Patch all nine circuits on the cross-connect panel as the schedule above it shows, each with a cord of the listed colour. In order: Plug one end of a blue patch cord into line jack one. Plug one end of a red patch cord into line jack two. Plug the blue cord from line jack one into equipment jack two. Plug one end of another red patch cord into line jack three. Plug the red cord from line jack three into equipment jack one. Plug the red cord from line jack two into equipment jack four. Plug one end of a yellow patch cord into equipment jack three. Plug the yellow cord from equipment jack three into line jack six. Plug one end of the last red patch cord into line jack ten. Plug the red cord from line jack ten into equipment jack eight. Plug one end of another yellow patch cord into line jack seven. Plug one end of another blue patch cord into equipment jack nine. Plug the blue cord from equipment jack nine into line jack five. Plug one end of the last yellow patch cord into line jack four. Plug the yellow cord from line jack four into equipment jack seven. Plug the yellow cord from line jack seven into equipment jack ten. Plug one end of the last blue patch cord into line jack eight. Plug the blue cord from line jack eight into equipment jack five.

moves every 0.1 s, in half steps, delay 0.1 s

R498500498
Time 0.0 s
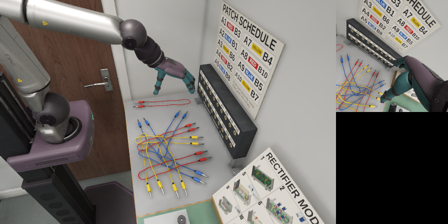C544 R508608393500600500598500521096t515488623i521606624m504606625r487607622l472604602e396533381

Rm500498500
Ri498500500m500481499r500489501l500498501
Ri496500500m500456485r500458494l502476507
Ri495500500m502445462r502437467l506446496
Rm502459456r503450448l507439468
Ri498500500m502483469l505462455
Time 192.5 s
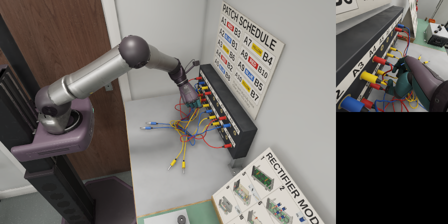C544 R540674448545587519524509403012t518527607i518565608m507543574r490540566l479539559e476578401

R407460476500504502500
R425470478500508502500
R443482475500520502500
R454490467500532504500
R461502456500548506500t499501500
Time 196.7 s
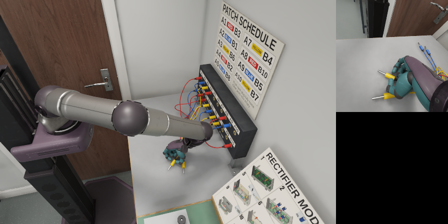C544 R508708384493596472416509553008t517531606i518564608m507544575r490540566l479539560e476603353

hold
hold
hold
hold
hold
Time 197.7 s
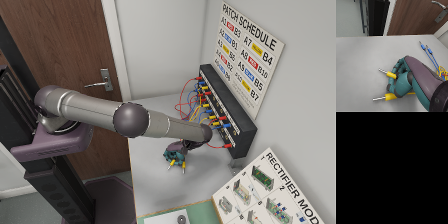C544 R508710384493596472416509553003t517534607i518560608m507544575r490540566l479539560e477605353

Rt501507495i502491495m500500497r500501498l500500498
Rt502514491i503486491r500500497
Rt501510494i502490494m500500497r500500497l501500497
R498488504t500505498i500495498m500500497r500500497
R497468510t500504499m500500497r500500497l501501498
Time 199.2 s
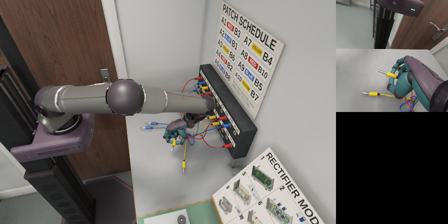C544 R510682392498596471405508532002t518534606i520558608m507545563r490541556l478541551e474589359

R532452528498426506500i500492495r500502499
R535456526498426506500
R533458524496426504500t501508497
R533460524496426504500t501507497
R531462524496426504500
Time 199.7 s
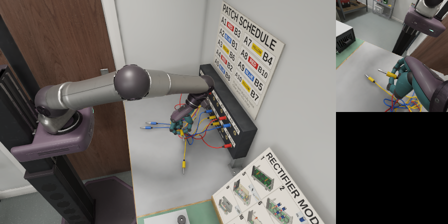C544 R518673398510595472402504479002t518534606i518558608m507545562r490543556l478542551e478586371

R531464524496426504500
R531464524496426502500
R531464522494426502500
R533464522494426500500
R533466520494426500500
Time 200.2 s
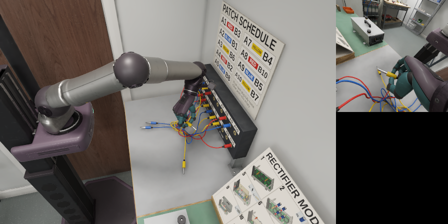C544 R525665403522595478427501432002t518534606i518558608m507545562r490543556l478542551e477580379

R535466522496426500500
R535466520494426500500
R537466520494426500500
R539468520494426500500
R541474520496428500500e483478485
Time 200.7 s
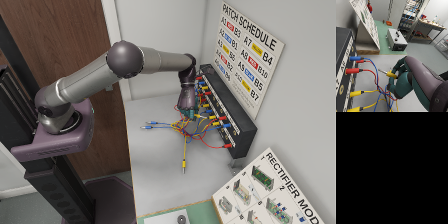C544 R533658409531594489472498404002t518534606i518558608m507545562r490543556l478542551e473573381

R543482521496434498500
R541492516496442498500t501508497
R535502512498452498500
R529516510498466498500t501510496i502490494
R526528508t501512495i502489493
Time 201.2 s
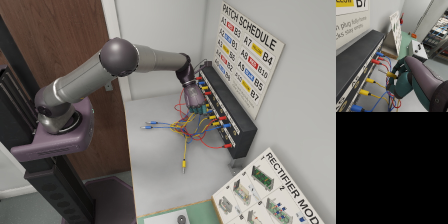C544 R542656413534594500515495401002t518534606i518558608m507545562r490543556l478542551e470570378

R520532503500492498500t502513494i503487492
Rt502514493i503486491
Rt502516492i503484490
Rt502514493i503486491
Rt501509496i501490494l500500499
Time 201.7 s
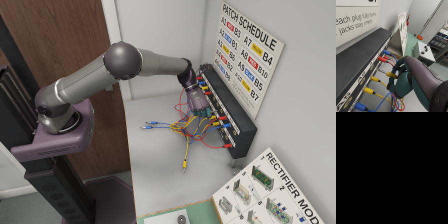C544 R546661414535594502521495402001t518535606i519557608m507545562r490543556l478542551e472573378

Rt501506498i501493496
hold
R500500500
R506500500500502504500i501492495
R512500503498504506500
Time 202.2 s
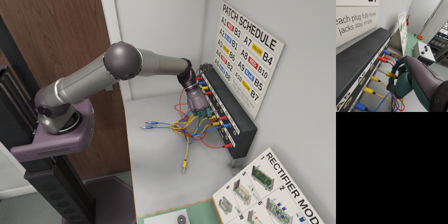C544 R546661414535594502521495402002t518534607i520558608m507545562r490543555l478542550e472573378

R518500503498506508500
R520500505498506508500
R518498503500506506500
R516498503
R514498501
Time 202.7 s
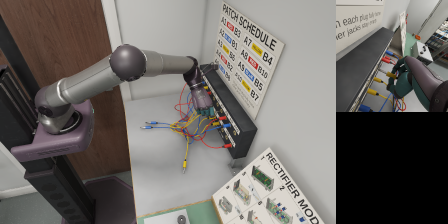C544 R550661415530595500517495402003t518534607i519557607m507545562r490543555l478542550e475576381

R514498501
R518498503
R520496503
R516496503
hold
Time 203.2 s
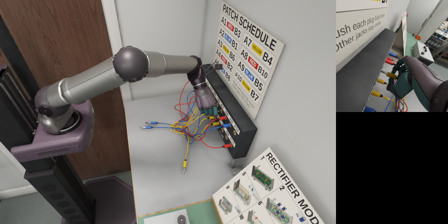C544 R553661416530596500517495402003t517534607i519557607m507545562r490543555l478542550e476578383

Rt502510495i501491495
Rt503511494i502490494
Rt503513493i502489493
Rt504514493i503487492
R504498500t505522487i505480486m500500501r500500501l501500501
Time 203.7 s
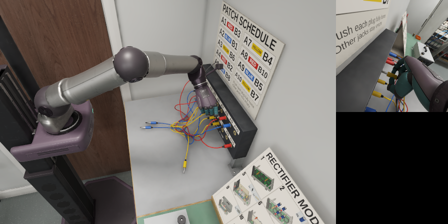C544 R554661416530595500517495402002t517535606i518557607m507545562r490543555l478542550e477579383

R508498500t505528481i506476481
R514498503i506475480
R522498503t506528481
R526496506t506527481m500500499r500500499
R530494508
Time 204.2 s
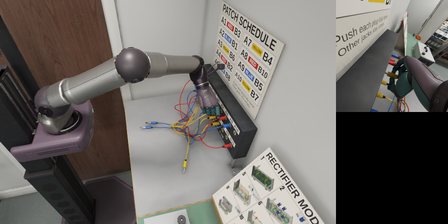C544 R556662416530596500516495402000t516536605i519558607m507545563r490543556l478542551e477580384

R535494510
R541494510t507527480
R535494510
R528492508
R516494503500498496500
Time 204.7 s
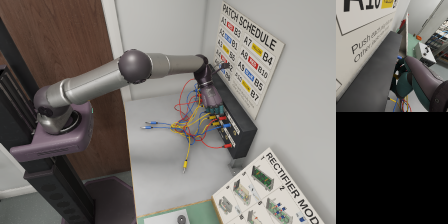C544 R560661417530596500516495401000t512537605i518558607m507545562r490543556l478542551e479583387

R500498498501496490500
R490500495503496484500
R486500495503498480500
R486500495503498484500
hold
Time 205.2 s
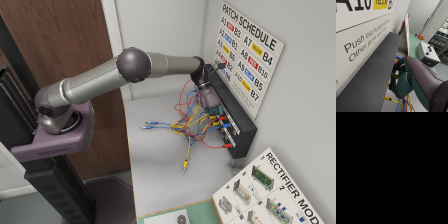C544 R560661417538592501517494402000t514537605i519559607m507545562r490543556l478542551e478580385

hold
hold
hold
R494496500t503514491i503484491
R496496502t499500500i500499500
R498496504t500498500i500502500
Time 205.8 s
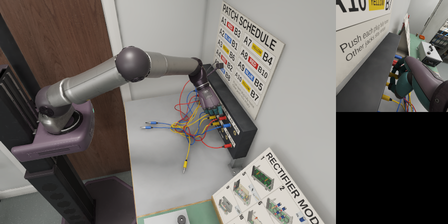C544 R559661417540591502517494402000t514536605i518558608m507545562r490543556l478542551e477579384

R496494504t500497500i500504499
R488478501t500497501i500503499
R478462497500502500500t500498499
R469454490502514502500t500499499
R461458482502526504500t502499500m500499505r500498504l500499501
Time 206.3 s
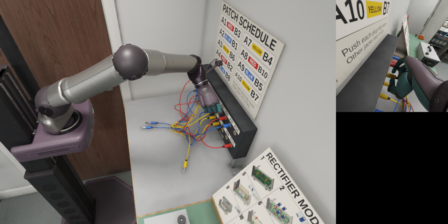C544 R557657418540591501516494401007t514532605i518563607m507545562r490543556l478542551e476577384

R451474473506544508500t502498501m500498507l500498505
R444486465505556510500t502498501i499500500m500498508r500498507l500499504e504506498
R440502460509568513500m500500506r500500504l500499503
R440512456509576513500t501500500m500500505r500500504l500500502
R443520455511580513500
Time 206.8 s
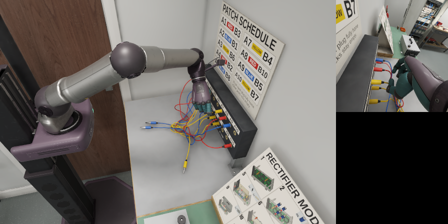C544 R547654411534594492481499402008t516530606i518563607m507543572r490541563l478540556e475575384

R444526457513580511500r500500502l501500502
R448530457516580509500r500500502e509522486
R450532457516580507500l500500502e507518482
R452532457516580505500r500499501
R454534459518580505500l500500501
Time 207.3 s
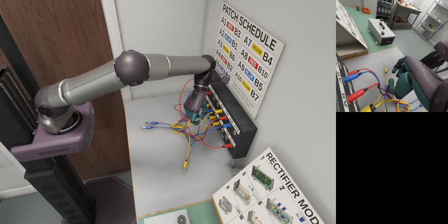C544 R536660402521597486430505429008t517531606i518563608m507543574r490541566l478540558e477580381

R454536457518580503500
R454538457518580501500
R455540455516580497500
R453542455516578495500e475516412
R454544457516574495500e469516408
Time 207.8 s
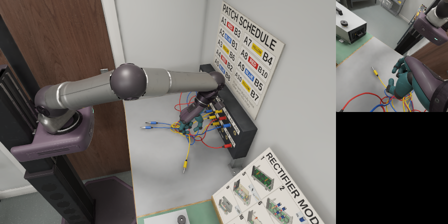C544 R527668393513599488403510480008t517531606i518563608m507543574r490540566l478540559e476583369

R458546459514568493500
R466546466512558493500
R474548472508548494500
R485552481506532496500
R495562488504520498500
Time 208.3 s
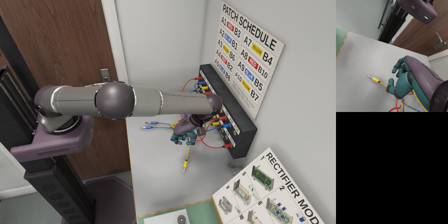C544 R519678385513599492404514524008t517531606i518563608m507543574r490540566l478540559e470586352

R505578490
R509592490
R508592492
R508578494
R504550496
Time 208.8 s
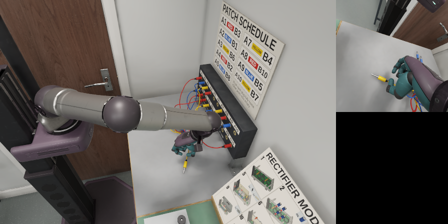C544 R521695384512599492406514530008t517531606i518563608m507543574r490540566l478540559e473595350

hold
hold
hold
hold
R500512500500498498500
R500524500502494498500
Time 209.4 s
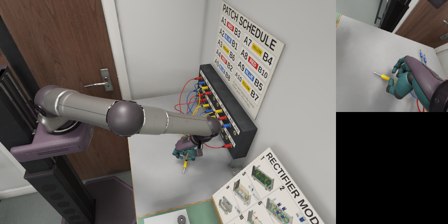C544 R521700383513599492406514530008t517531606i518563608m507543574r490540566l478540559e474600350

R502536498502492498500
R502538498502492498500
R502536498
R500530500
R500524500
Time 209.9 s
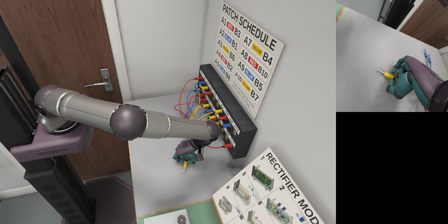C544 R522707383514599494405515526008t517531606i518563608m507543574r490540566l478540559e475604351

R498518500
hold
hold
R498500500
Ri500501501
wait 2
Rt500505500i500496500
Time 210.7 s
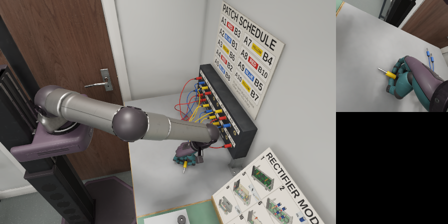C544 R522710383514599494405515526008t517531606i518563607m507543574r490540566l478540559e476607351

hold
Ri501495500
Rt501498500i500499500
Rt501503497i501494497m500501499r500500499l500500499
Rt502511494i502489494m500500497r500500497l500500498
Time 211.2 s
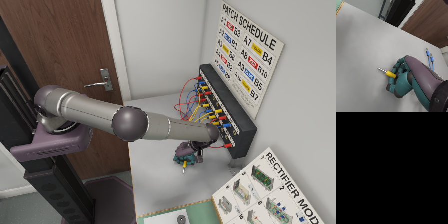C544 R522710383514599494405515526004t517533606i518560608m507543574r490540566l478540559e476607351

Rt502516492i503486492m500500497l501500497
Rt502514493m500500497r500500497
R496486502t502515492i503486492m500500497r500500497l501501498
R494466502m500500497r500500497l500500498
R490436503m500500497r500500497l500500498
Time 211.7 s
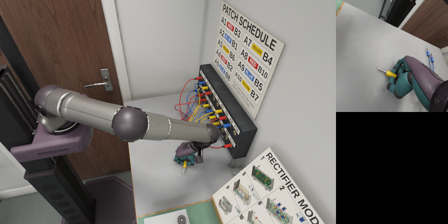C544 R522709383514599494405515526000t518536605i518558607m507543569r490540562l479540555e476607351

R486406505m500500497r500500497l500500498
R482388507
R482386507m500500497r500501498l500501498
R486398505500496502500
R494416506498488502500
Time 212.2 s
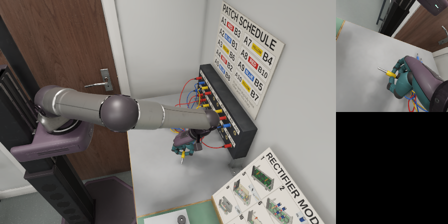C544 R520690384514599494405516526000t518536605i518558607m507543565r491540558l479541552e471594349

R504430502496474502500m500501499r499501499l500501499
R514436501494458502500
R522440499492446502500
R530446498488436499500t501514493i503485492m500501499r500501499
R532452496488432499500
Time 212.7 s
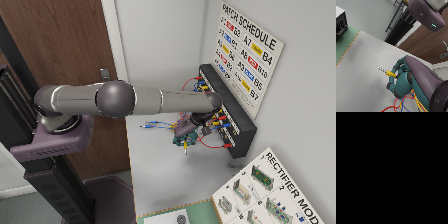C544 R522675384515599494401515501000t518536605i518558607m507544563r490541557l478542551e470586353

R534456496488428497500
R532460496488428495500
R532464496488428495500
R532464494488428493500
R532466494488428493500
